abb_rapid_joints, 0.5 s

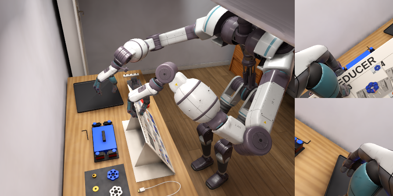R joints 64 53 -41 106 36 -80 52, 762 -345 127, -1 0 -100, 97 -26 -1, 60, tips 21 18 153, 34 98 154, 9 98 154. L joints 78 30 -46 109 43 -91 35, 742 44 247, -1 1 -100, -94 33 1, 0, tips 22 -47 153, 29 -69 155, 6 -66 154. Torso joints 478. Base. Camera 1109 751 943, -40 -69 -61, -87 49 3
T_ROB_R: MoveAbsJ [64.3,52.6,-41.3,105.6,36.1,-80.1,52.3], vmax, fine, tool0;
T_ROB_R: g_MoveTo 60.0;
T_ROB_R: Set_thumb [21.1,17.6,152.8];
T_ROB_R: Set_index [33.5,98.0,154.5];
T_ROB_R: Set_middle [9.4,98.0,154.4];
T_ROB_L: MoveAbsJ [78.4,29.8,-46.5,109.3,42.8,-91.3,35.1], vmax, fine, tool0;
T_ROB_L: g_MoveTo 0.4;
T_ROB_L: Set_thumb [22.3,-46.9,152.8];
T_ROB_L: Set_index [29.2,-69.1,155.1];
T_ROB_L: Set_middle [6.4,-66.3,154.0];
Set_torso [478.3];
Set_base [0.0,0.0,0.0];

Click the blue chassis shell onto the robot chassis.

T_ROB_R: g_MoveTo 60.3;
T_ROB_R: Set_thumb [21.2,16.9,152.8];
T_ROB_R: Set_index [33.5,98.2,154.5];
T_ROB_L: MoveAbsJ [78.0,30.0,-46.5,109.7,42.0,-90.4,35.1], vmax, fine, tool0;
T_ROB_L: g_MoveTo 2.6;
T_ROB_L: Set_thumb [22.3,-45.9,152.8];
T_ROB_L: Set_index [29.2,-69.5,154.3];
T_ROB_L: Set_middle [6.4,-67.4,154.0];
Set_base [0.0,-0.1,0.0];
